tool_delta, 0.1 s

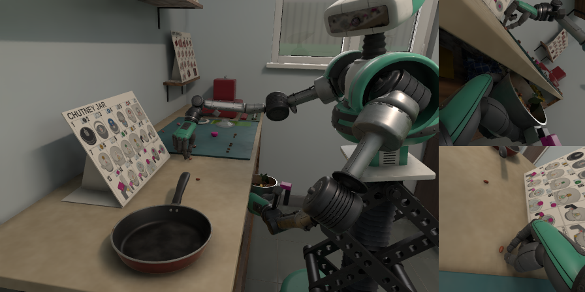R -120 429 1148, 0 100 0, -47 0 -88, 0, tips 15 38 124, 16 56 126, 7 43 74, -10 40 66, -22 39 60. L 176 524 1039, 36 6 93, 93 0 -36, 96, tips 11 8 124, 21 -112 120, 3 -107 125, -13 -103 122, -28 -101 104. Base. Camera 1244, 1 32 95, 100 -3 0

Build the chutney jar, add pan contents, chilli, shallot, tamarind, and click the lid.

R500500501500500500500t500499500i500501500m500500500r500500500l500500500 L501500500500500500491t504466503i500518505m501516501r501505501l500500501 B500500500
